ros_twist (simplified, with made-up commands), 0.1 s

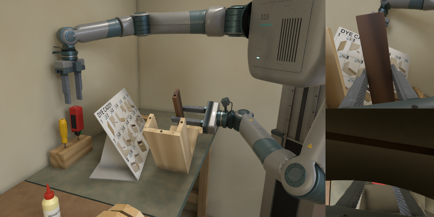R 686 -543 262, 0 0 -100, -74 -67 0, 62. L 334 -271 222, 67 -74 -1, -63 -57 53, 50. Base. Camera 823 537 538, -45 -84 -30, -89 47 0

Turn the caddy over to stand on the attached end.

right_twist: {linear: {x: 0.000, y: 0.000, z: 0.000}, angular: {x: 0.00, y: 0.00, z: 0.00}}
right_gripper: {position: 0.062}
left_twist: {linear: {x: -0.014, y: -0.016, z: -0.090}, angular: {x: 0.55, y: -0.59, z: -0.01}}
left_gripper: {position: 0.039}
cmd_vel: {linear: {x: 0.000, y: 0.000}, angular: {z: 0.00}}
